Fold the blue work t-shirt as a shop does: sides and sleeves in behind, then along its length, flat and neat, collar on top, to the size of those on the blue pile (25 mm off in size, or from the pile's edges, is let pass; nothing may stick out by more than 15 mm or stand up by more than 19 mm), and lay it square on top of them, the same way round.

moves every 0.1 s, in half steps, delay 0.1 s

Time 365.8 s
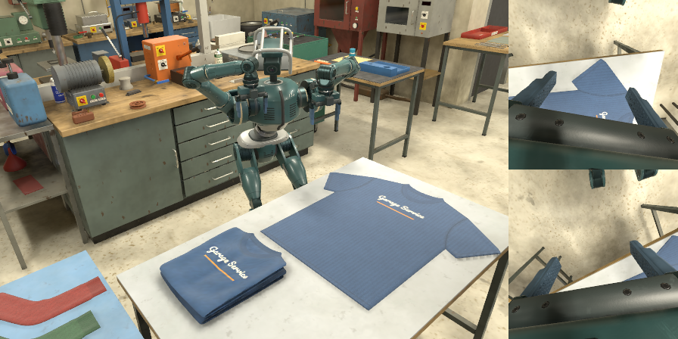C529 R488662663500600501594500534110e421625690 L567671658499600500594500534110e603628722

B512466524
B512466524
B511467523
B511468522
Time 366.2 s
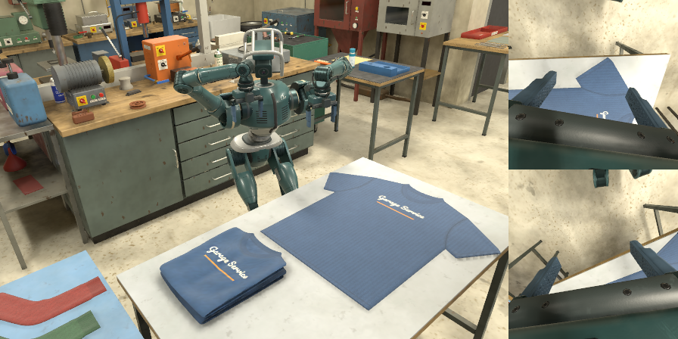C529 R483662650500600501591500542110e415625673 L562671651499600500591500541110e594628719

B511470522
B510471521
B509472520
B509474519
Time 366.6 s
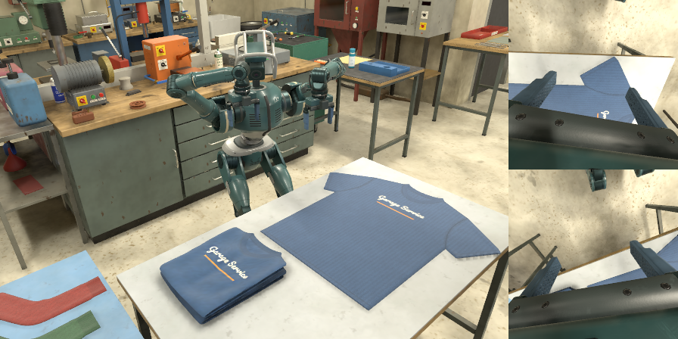C529 R480663640500600501588500547110e410625658 L559671647499600500589500546110e586628716

B509475518
B508475517
B508476517
B508478516
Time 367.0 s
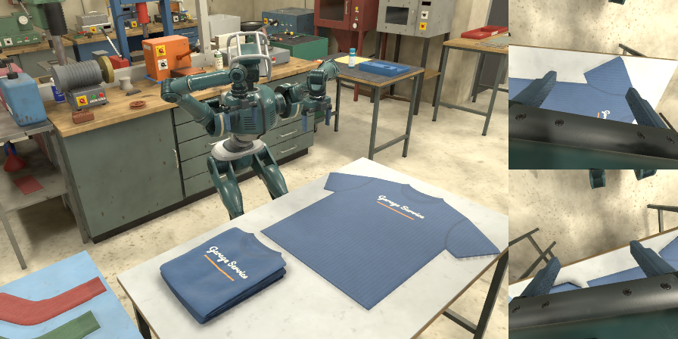C529 R478663631500600501586500552110e407625646 L557671642499600500586500551110e579628712

B507479515
B506480514
B506482513
B506484512
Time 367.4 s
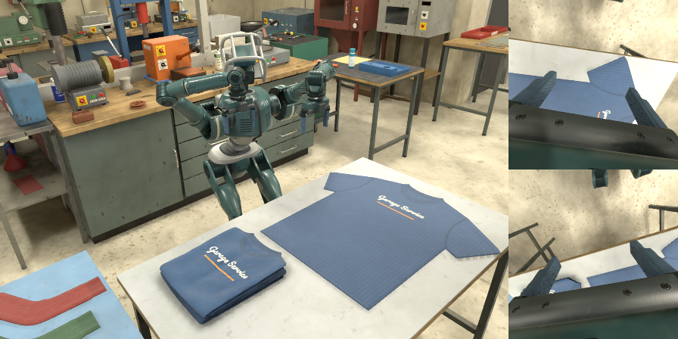C529 R477662624500600501583500555110e405625636 L555671638499600500584500555110e574628710

B505485511
B504486510
B504487509
B504489508
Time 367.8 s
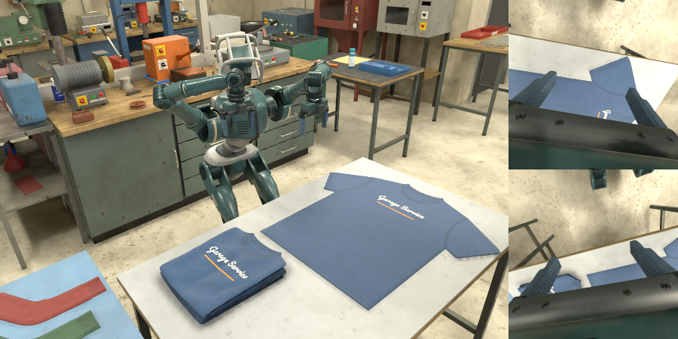C529 R476662619500600501581500558110e404625628 L553671636499600500582500558110e571628708

B503491506
B503492505
B502493505
B502495504
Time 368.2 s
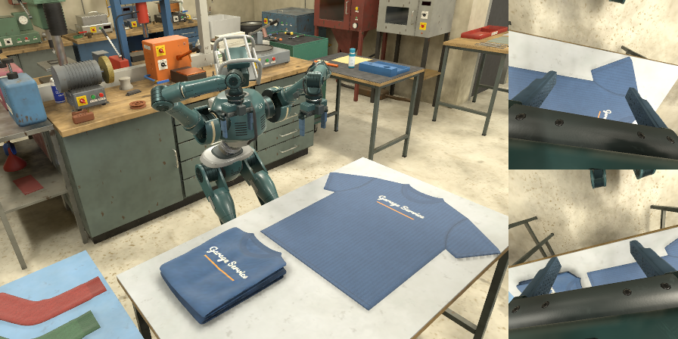C529 R475662615500600501580500560110e404625624 L553671634499600500581500559110e569628706

B501497502
hold
hold
hold
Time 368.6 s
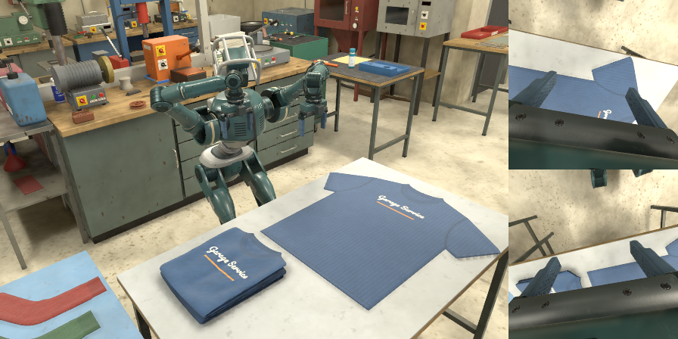C529 R475662615500600501580500560110e403625623 L552671633499600500580500560110e569628706

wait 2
B503500500
B512500500
B526500501
B540501501
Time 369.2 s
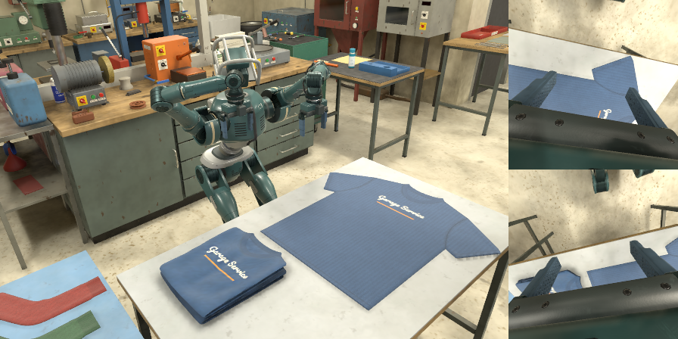C529 R477662612500600500580500560110e407625619 L554671631500600500580500560110e572628702

B550501502
B557501502
B560501502
B560501501
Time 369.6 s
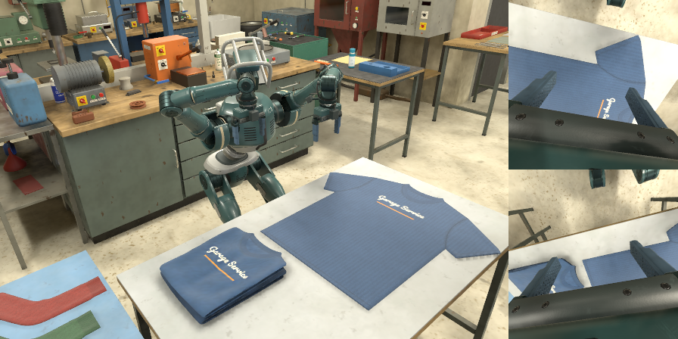C529 R492662595500600501580500560110e422625600 L569671614499600500580500560110e586628684

B555501501
B546501501
B534501501
B520500501
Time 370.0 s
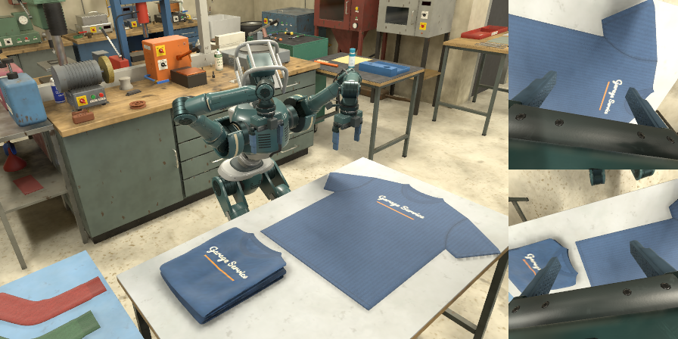C529 R506663576499600501579500561110e435625583 L583671596499600500580500560110e599628668

hold
hold
hold
hold
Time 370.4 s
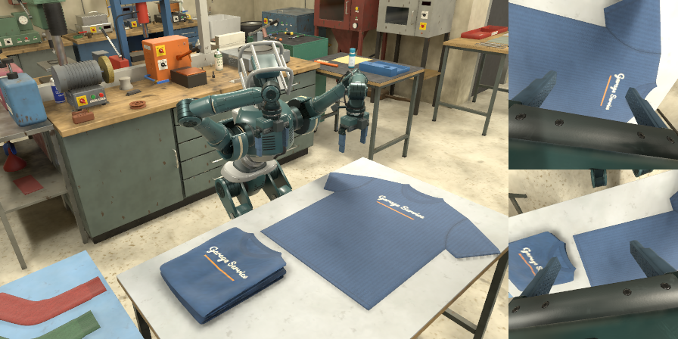C529 R508662574500600501579500561110e436625582 L585671594499600500580500560110e600628667

hold
hold
R501502490500516500500e502510488 L511502506500484500500
R503506477498532500496e504514485 L522506515500468498496
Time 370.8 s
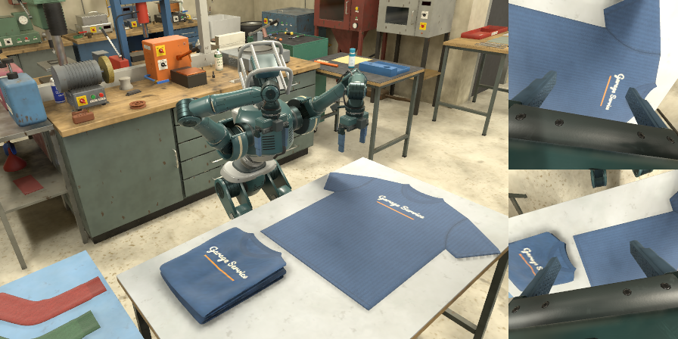C529 R508662574500600501580500560110e436626581 L585671594499600500579500561110e601628667

R504508471500538500500e505508491 L529508516500462498500
R504508473500538500495e504500499 L527506516500462500495
R504508473500536500500e504496501 L527506516500462500500
R504506473500536498500e504500499 L527506516500464500500
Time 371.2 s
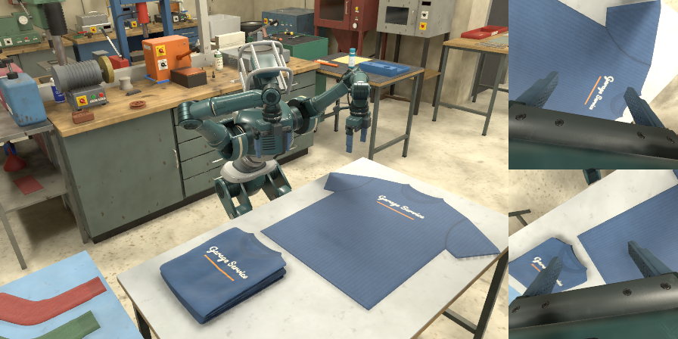C529 R509664568499600500594500535105e437627580 L591673597500600500558500581104e603627672

R504506473500538498500e504510489 L527506516500464500500
R504508471500538500496e508512485 L527506516500462500496
R504508471500536500500 L527508516500462500500
R504508473500536500500 L527508518500464500500
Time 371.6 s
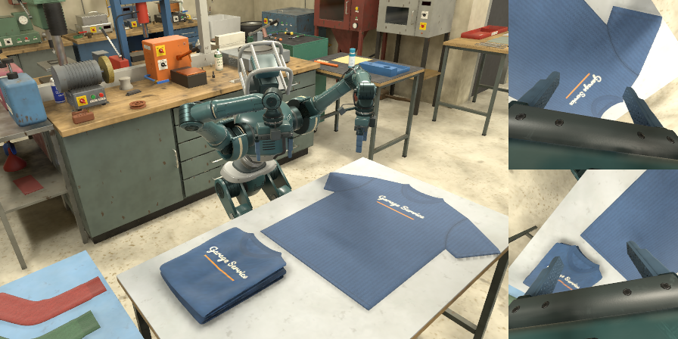C529 R510666562500600501600500507101e439629578 L597674601500600500533500595100e605627676

R504508473498536500500 L527506518500464500500
R502508473498538500497 L527506516500462500497
R502506473500538500500 L527506516500462500500
R504506473500536500500 L527506516498464500500
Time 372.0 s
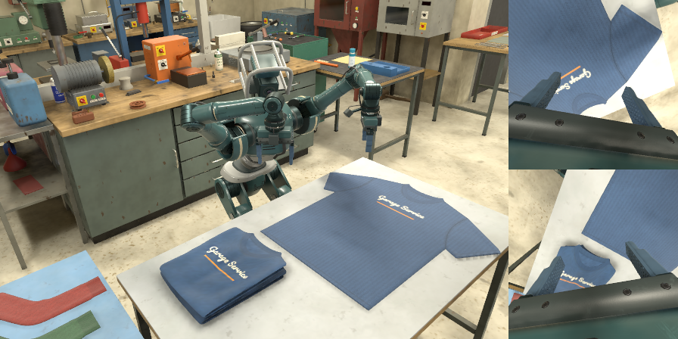C529 R510668556500600500598500479098e440628577 L603676604500600500505500600097e607627680

R504508473500536500500 L529506516498462500500e503494520
R504508473500538500496 L527506516500462500496
R502508473500538498500 L525506517502464500500
R504508473500536498500 L527508516500464500500
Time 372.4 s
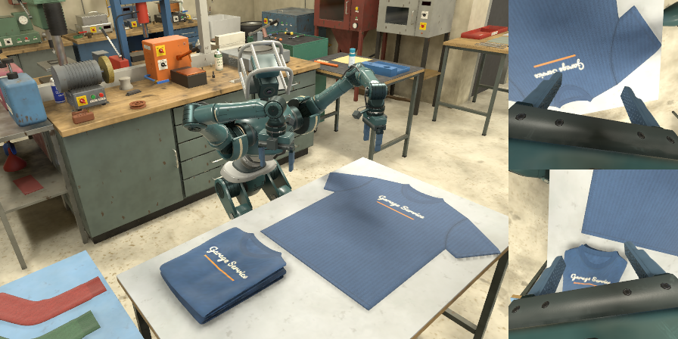C529 R511669550500600500588501452094e443628577 L609677608500600500476500597093e608626684

R504508473500536500500e511506490 L529508516500462500500e514512516
R504506473500538500497 L529506516500462500497e522520515
R504508471500538500500 L527506516500462500500e516516516
R502506475500534500500 L525506517500466500500
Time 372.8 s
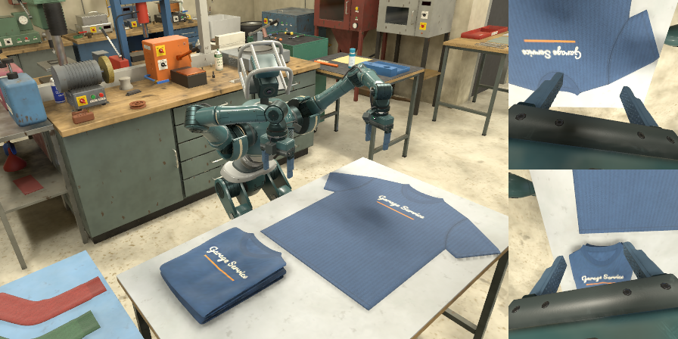C529 R512671544500600500571500429091e445629575 L615678611500600500450500586090e611629687

R502504486500520500500e505508493 L516504510500480500500
hold
hold
hold
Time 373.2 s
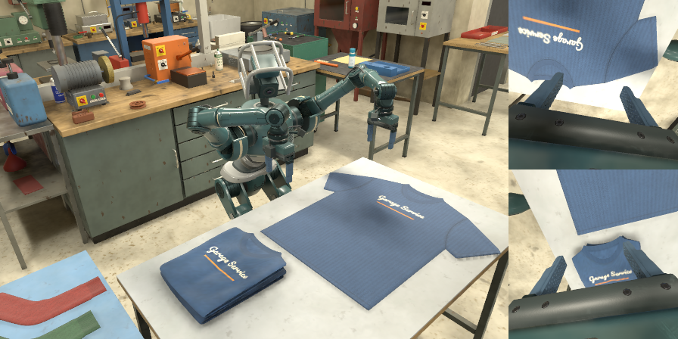C529 R512672541500600500561500421091e446630574 L618679613500600500439500579090e612629688

hold
hold
R500506498500516500497 L505506503500484500497
R501512494500532500500 L511510506500468500500e513512504
R503516493500538500500e499510492 L513512506500462500500e513514506
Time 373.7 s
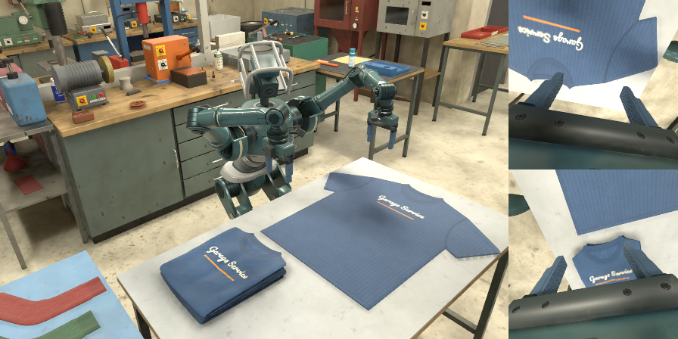C529 R512673541500600500551500414088e446630574 L619680614500600500430500572087e613630689

R503514495500538500500e499514490 L513514506500462500500
R501514494500538500500 L513512506500462500500
R501514494500538500497 L511512508500462500497e507506507
R501516496500538500500 L513514508500462500500e507508507
